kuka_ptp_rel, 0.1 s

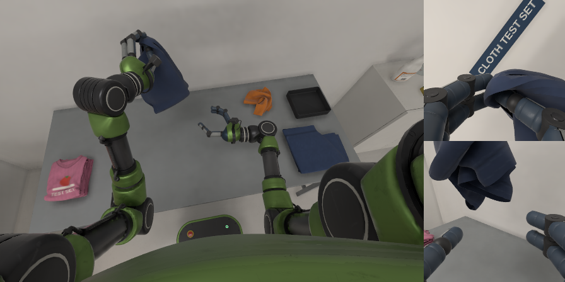R joints 10 -5 92 90 -95 -3, 529 -76 350, 71 70 0, 70 -71 0, 69, tips 0 -43 145, 12 42 147, -12 42 146. L joints -11 12 139 20 -92 27, 609 86 659, 98 -17 7, -4 -54 -84, 0, tips 0 6 142, 12 -9 145, -12 -9 144. Torso joints 842. Base. Camera 95 -12 1027, 43 -8 -90, -18 -98 0

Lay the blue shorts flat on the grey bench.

R: PTP_REL {A1 -0.10, A2 -0.23, A3 -0.11, A4 -1.09, A5 0.72, A6 -1.82}
R: GRIP(67.4)
R: SET_index({index_x 0.0, index_y -1.2, index_z 0.0})
R: SET_middle({middle_x 0.0, middle_y -1.4, middle_z 0.0})
